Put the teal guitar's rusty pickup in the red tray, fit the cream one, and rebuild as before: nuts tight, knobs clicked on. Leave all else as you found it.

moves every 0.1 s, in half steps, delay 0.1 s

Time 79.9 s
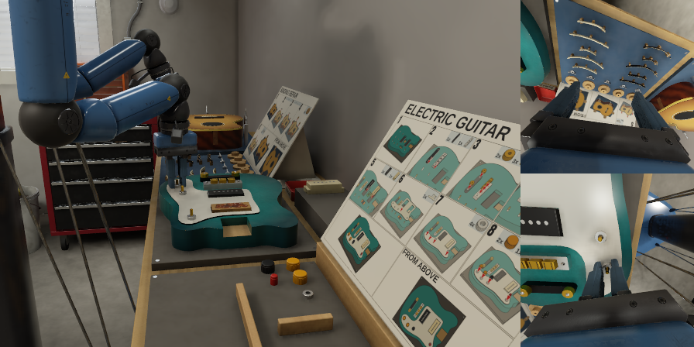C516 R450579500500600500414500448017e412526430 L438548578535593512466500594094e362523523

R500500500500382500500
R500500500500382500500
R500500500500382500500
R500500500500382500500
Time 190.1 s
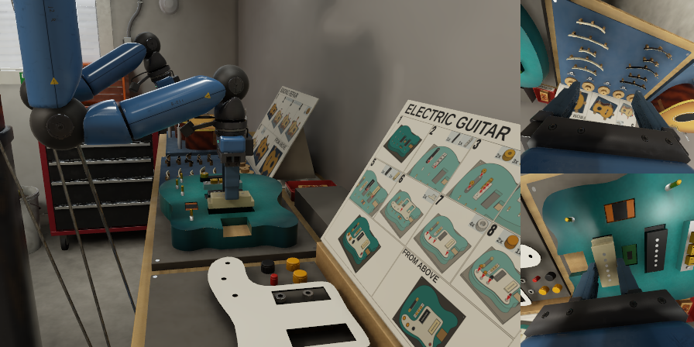C516 R486572466500600500480500598036e413529436 L438550578535593512466500594094e361526523

R497510499
R498510501
R500510500502498499500
R500508500
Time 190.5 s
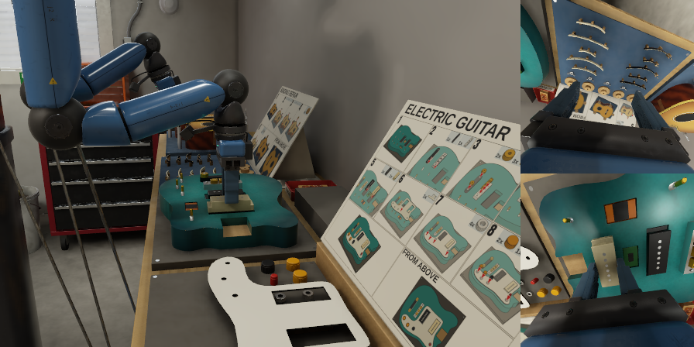C516 R485575466500600500480500598036e413529435 L438550578535593512466500594094e361526523

R500508500500500500500
R500510500
R498512501
R498508501
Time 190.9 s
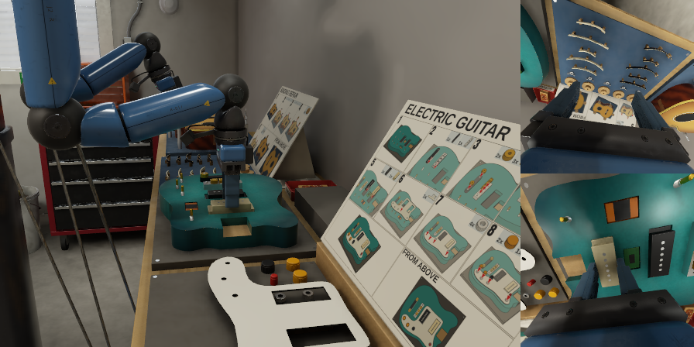C516 R486577466500600500479500598036e412529435 L438550578535593512466500594094e361526523

R498508501
R498508501
hold
hold
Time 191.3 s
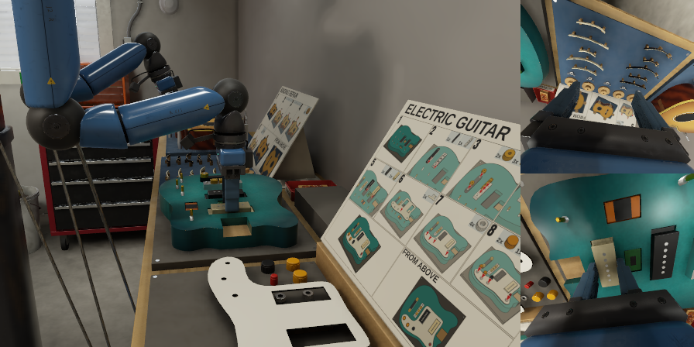C516 R486579466500600500480500598036e412529435 L438550578535593512466500594094e361526523

hold
R498500501500500500513
hold
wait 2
R500494500
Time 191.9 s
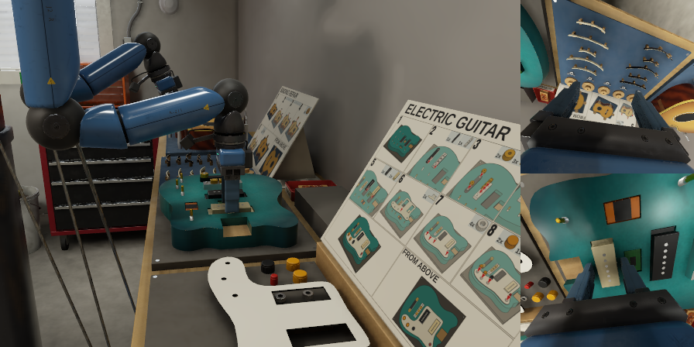C516 R485579466500600500480500598049e412529435 L438550578535593512466500594094e361526523

R502468499
R502448493500496500532
R502456474500484500500
R504472453500468500500
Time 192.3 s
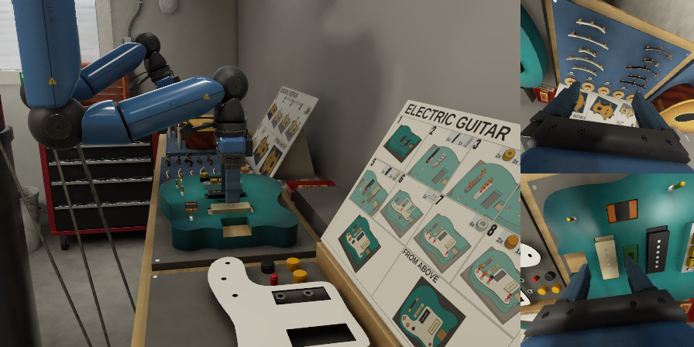C516 R486571464500600500477500597070e413529435 L438550578535593512466500594094e361526523

R505486431500444500500
R507494416500426500500
R507498405498422501500
R507500399498424501500
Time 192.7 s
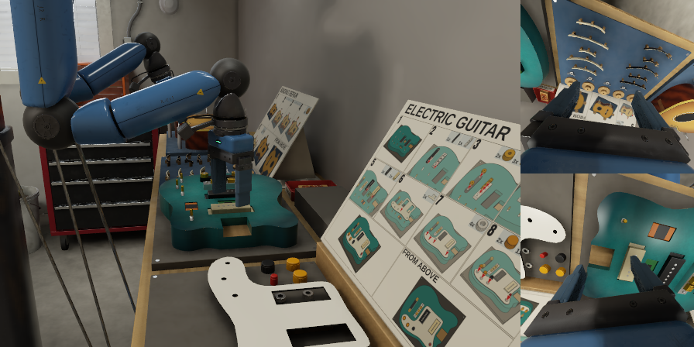C516 R487568448500600501436499577081e410528436 L438550578535593512466500594094e361526523

R509500396498426501500
R509500396497426499500
R508502394497422499500
R509506396497418499500
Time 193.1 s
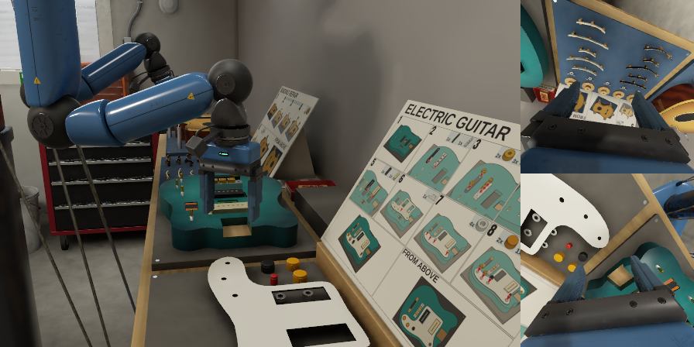C516 R489569426500600501405500530081e411528437 L438550578535593512466500594094e361526523

R508514401498416501500
R507524410498418501500
R505532437497434499500
R504536465497456499500
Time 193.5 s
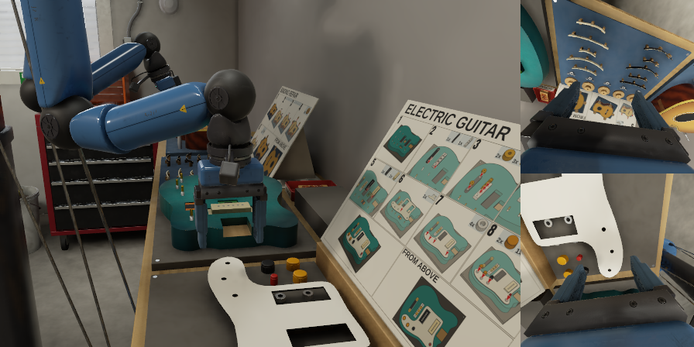C516 R490572405500600501405500470081e418529436 L438550578535593512466500594094e361526523

R501526485498476501500
R500510494500490500500
hold
hold
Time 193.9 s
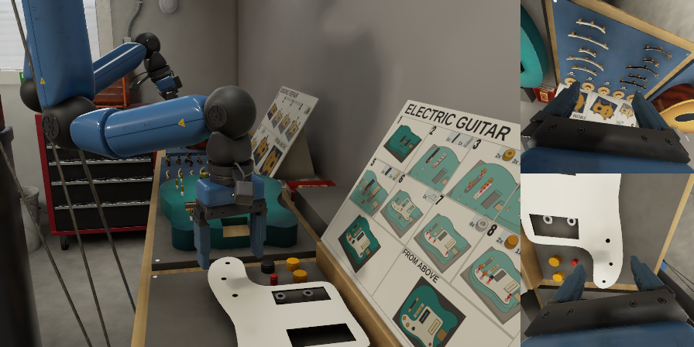C516 R491577402500600501411500455081e419529435 L438550578535593512466500594094e361526523

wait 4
R500500500
hold
R500500500
hold
R500502500
R500514500
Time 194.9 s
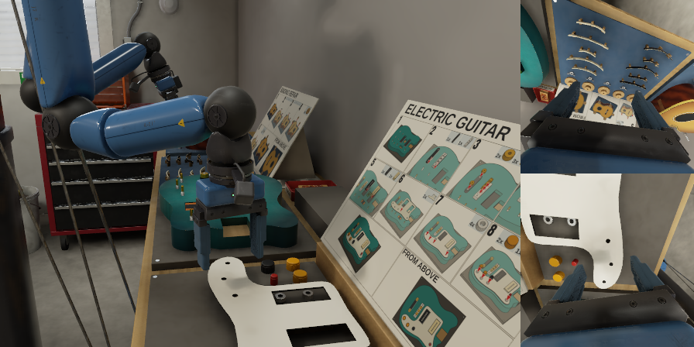C516 R491577402500600500411500455081e419529435 L438550578535593512466500594094e361526523

R498528501
R498532501500502500500
R499530498
R499526498
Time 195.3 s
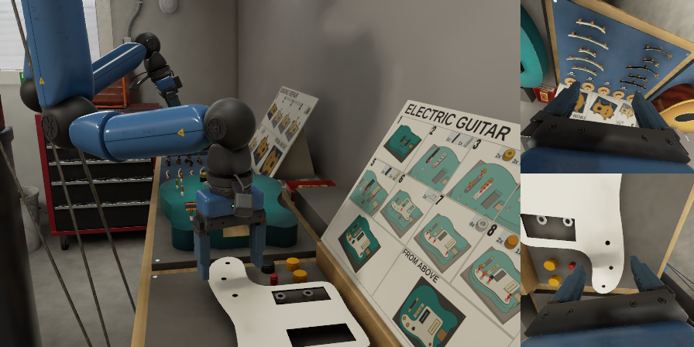C516 R490582402500600500410500455081e418529436 L438550578535593512466500594094e361526523

R500520500
R500514500
R500514500
hold
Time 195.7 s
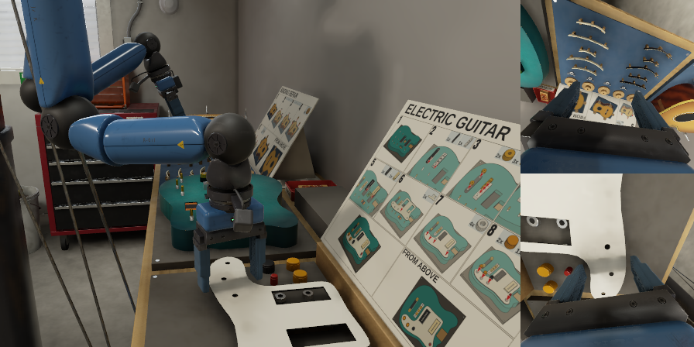C516 R490587402500600500410500456081e418529436 L438550578535593512466500594094e361526523

R500502500
R500500500498500501474
hold
hold
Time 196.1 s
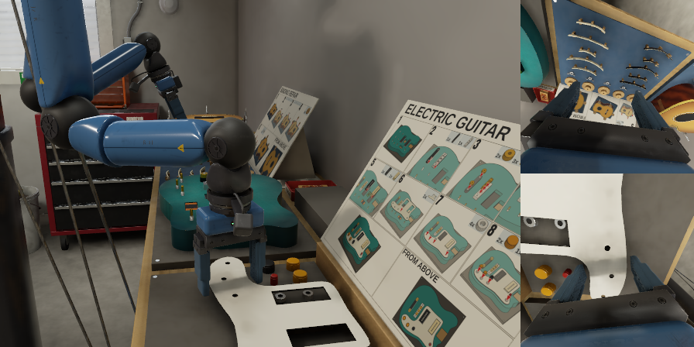C516 R490588402500600500410500456081e418529436 L438550578535593512466500594094e361526523

hold
hold
hold
hold
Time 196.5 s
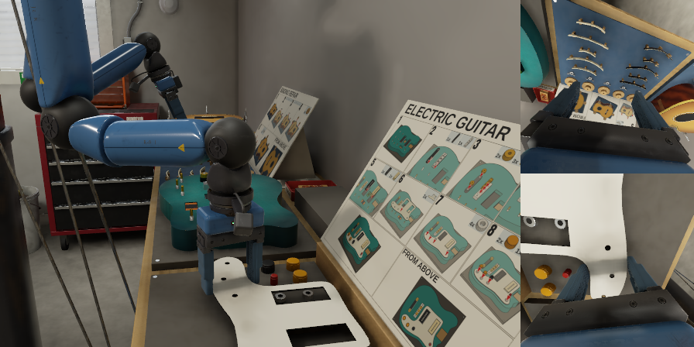C516 R490588402500600500410500456069e418529436 L438550578535593512466500594094e361526523

hold
R500492500
R500486500
R500482500
R500480500
R500466500
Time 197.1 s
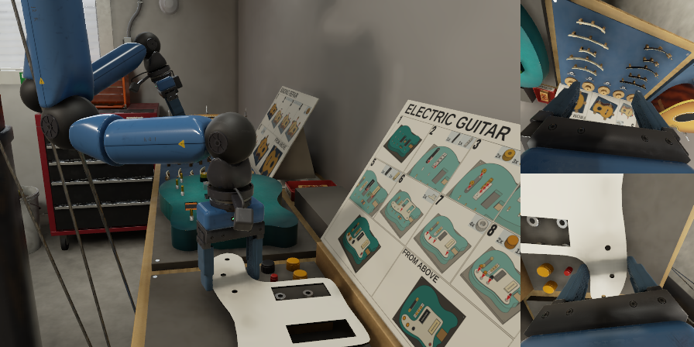C516 R490586402500600500410500456069e418529436 L438550578535593512466500594094e361526523

R499452503
R495446512
R491446526
R482458548
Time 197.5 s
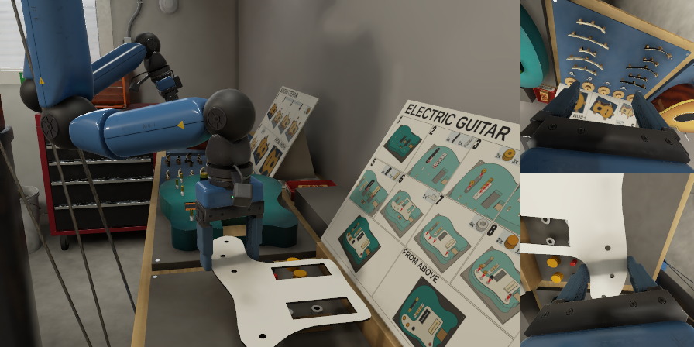C516 R490577403500600500410500456069e418529436 L438550578535593512466500594094e361526523

R471474568
R467488580
R466496584
R466500584
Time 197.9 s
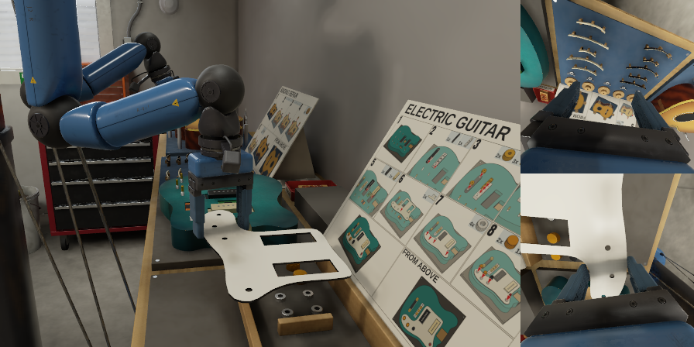C516 R485570417500600499410499456069e410528438 L438550578535593512466500594094e361526523

R467502582
R468502584
R466500584
R466500584
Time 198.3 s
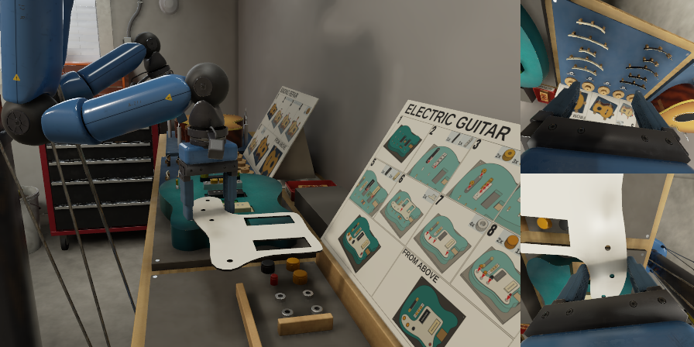C516 R477570435500600499410499456069e399527437 L438550578535593512466500594094e361526523

R468502584
R466502584502498499500
R466500584
R468500584
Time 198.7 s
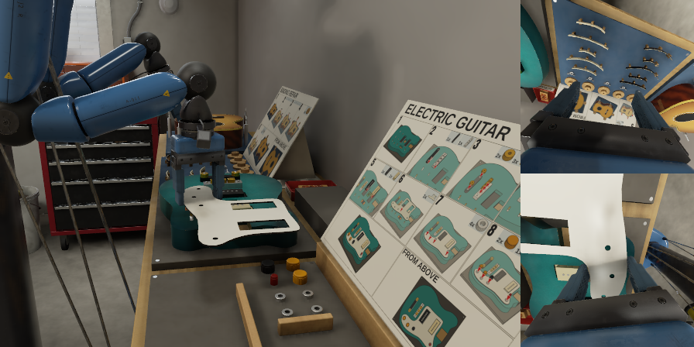C516 R470570454500600499411500455069e395526430 L438550578535593512466500594094e361526523

R469500586
R467502586
R466502584
R468500584
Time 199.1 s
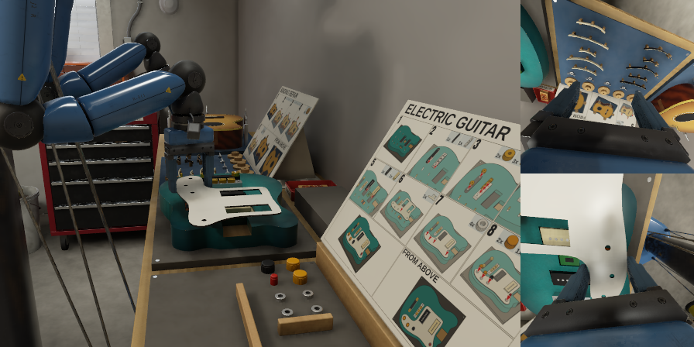C516 R463570472500600499411500455069e400526425 L438550578535593512466500594094e361526523

R468500584
R471500579
R475500567
R483500545
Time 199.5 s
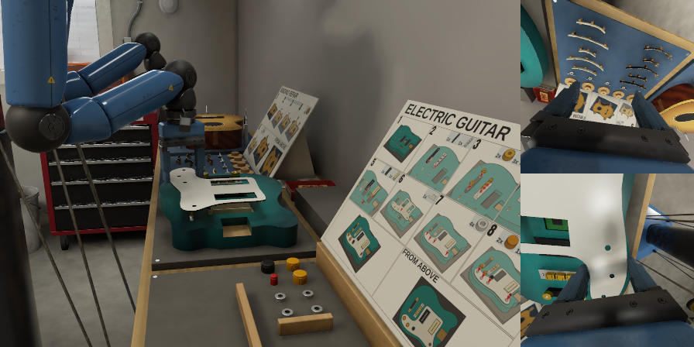C516 R456570490500600499411500455069e409528427 L438550578535593512466500594094e361526523

R491500524
hold
R499500503
hold
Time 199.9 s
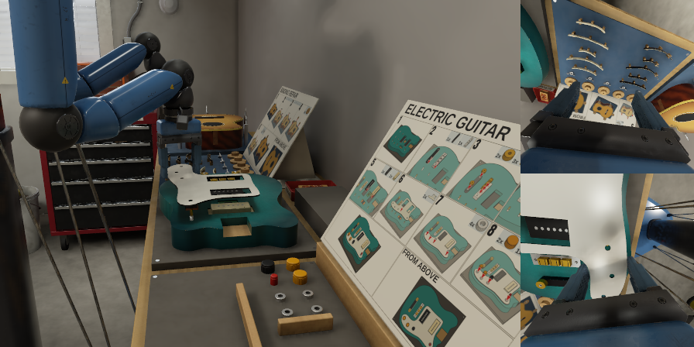C516 R453570497500600500411500455069e412528430 L438550578535593512466500594094e361526523

hold
hold
hold
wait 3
R502508499
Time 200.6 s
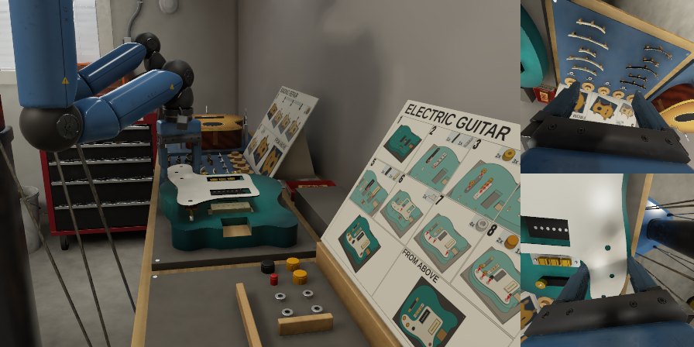C516 R453571497500600500411500455069e412528430 L438550578535593512466500594094e361526523

R502518499
R500520500
R499518498
R500516500
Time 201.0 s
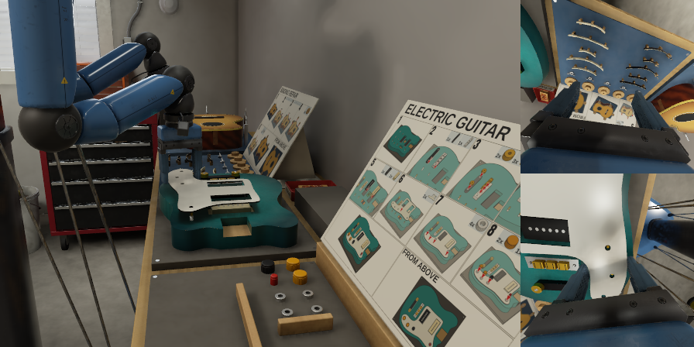C516 R453574497500600500411500455069e412528430 L438550578535593512466500594094e361526523

R500516500
R500512500
R500510500
R500508500
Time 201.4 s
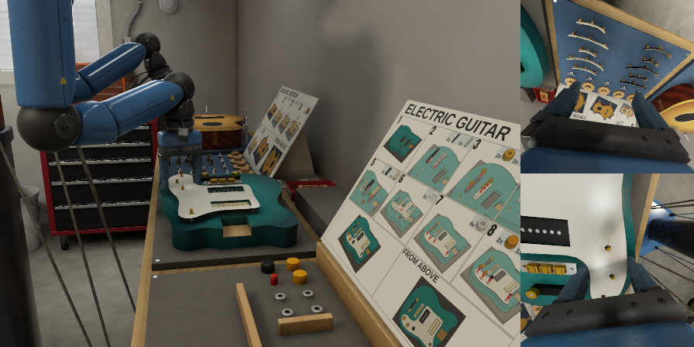C516 R453578497500600500411500455069e411528429 L438550578535593512466500594094e361526523

R500508500
R500508500499500498500
R500508500
hold
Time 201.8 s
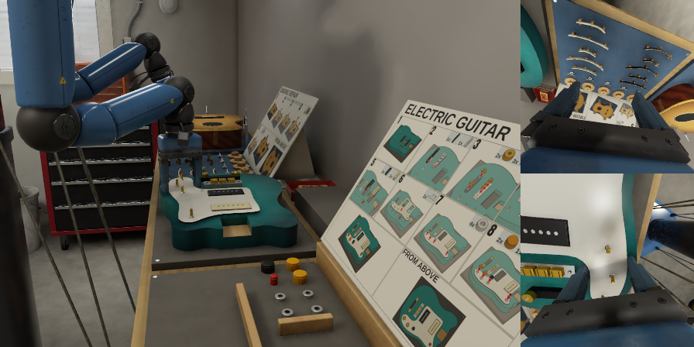C516 R453580497500600500411500455069e411528429 L438550578535593512466500594094e361526523

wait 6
R500500500500500500510
R500500500500500500507
hold
hold
hold
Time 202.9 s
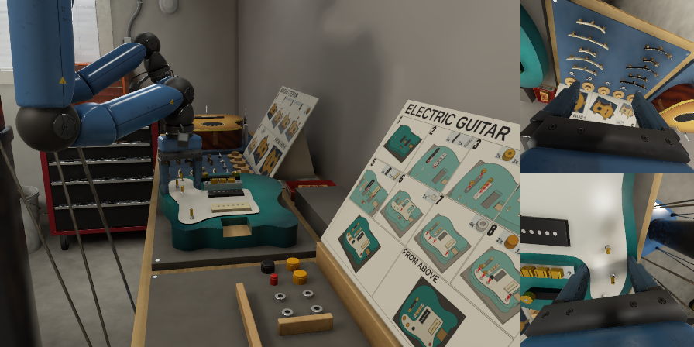C516 R453580497500600500411500455077e411528429 L438550578535593512466500594094e361526523

hold
R500492500
R499476498
R500462500
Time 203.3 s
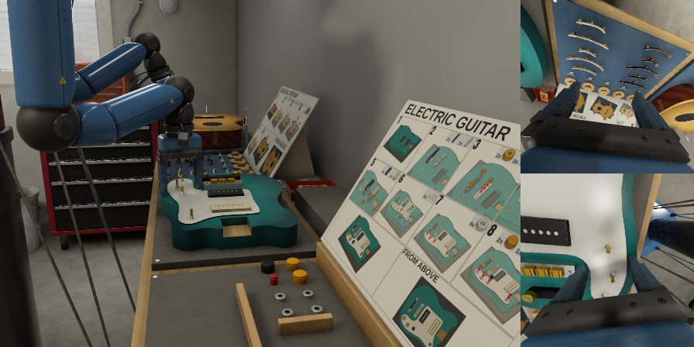C516 R453579497500600500411500455076e411528429 L438550578535593512466500594094e361526523

R500458500
R507462489500504500460
R520472470500514500460
R536482449498528501460
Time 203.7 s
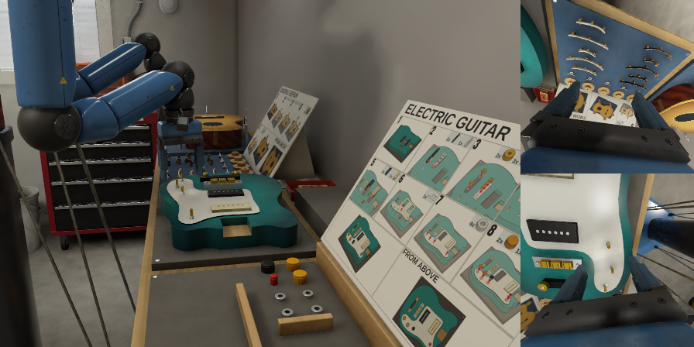C516 R455570495500600500410500457076e411528430 L438550578535593512466500594094e361526523

R551490431498542501500
R560496420500548500460
R561500415500546500470
R561500415499542498500
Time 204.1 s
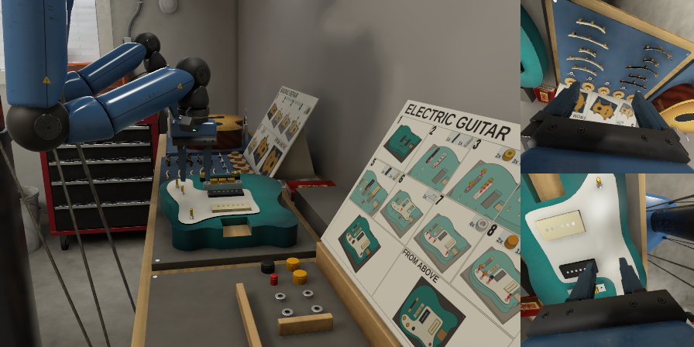C516 R466568479499600501401499487037e407528429 L438550578535593512466500594094e361526523

R562500417497542499500
R562500417497544499500
R564500417497544499500
R564500417497542499500
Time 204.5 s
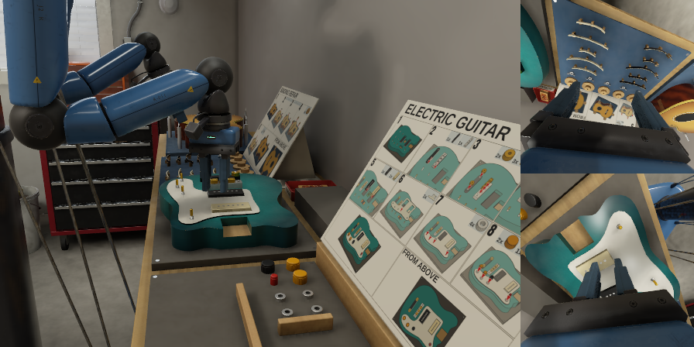C516 R479568461499600501402499520028e406528433 L438550578535593512466500594094e361526523

R564500417497542499500
R563500415497542499500
R563500415497542499500
R563500415497544499500
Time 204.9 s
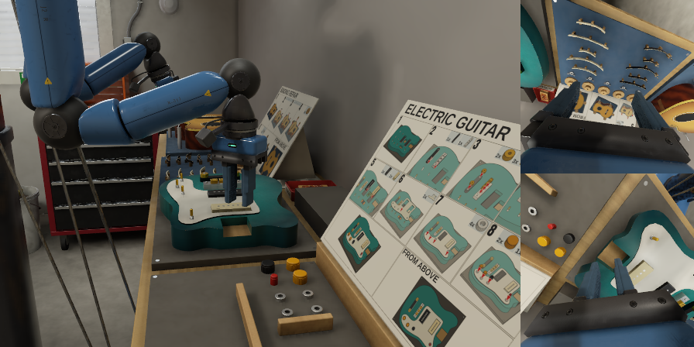C516 R493568442500600500413500550028e414529436 L438550578535593512466500594094e361526523

R564500417498542501500
R564500417500542500500
R564502417499544498500
R562508417497546499500
